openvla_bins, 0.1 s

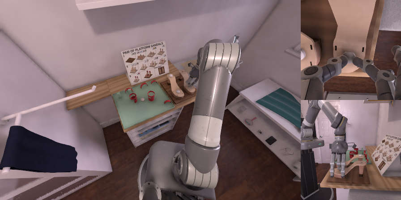R 355 -139 915, 0 57 82, 90 -36 25, 9, tips 0 -19 175, 30 95 176, 0 13 177, -30 95 177. Camera 757, 0 -57 -82

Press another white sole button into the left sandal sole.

128 129 130 128 128 128 0 128 128 128 128 128 128 128 128 128 128 128 128
